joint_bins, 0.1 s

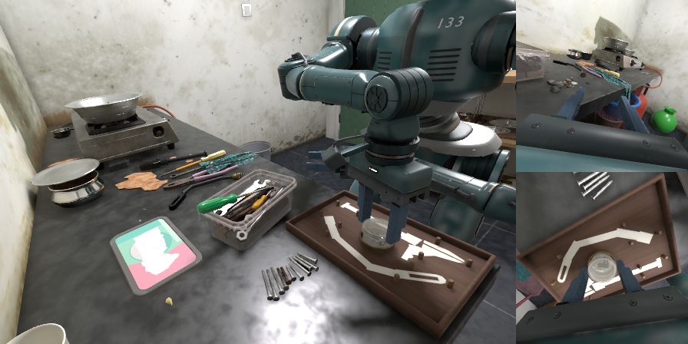R joints 83 -12 -86 61 -98 92 89, 453 133 46, 0 -1 -100, -27 -96 1, 51. L joints 31 21 -94 117 123 44 86, 306 -143 31, 61 -79 0, -79 -61 1, 62. Torso joints 229. Base. Camera 803 306 330, -52 -74 -44, -79 61 -9

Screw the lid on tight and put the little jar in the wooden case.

128 128 128 128 128 128 128 70 128 128 128 128 128 128 128 143 128 128 128 128
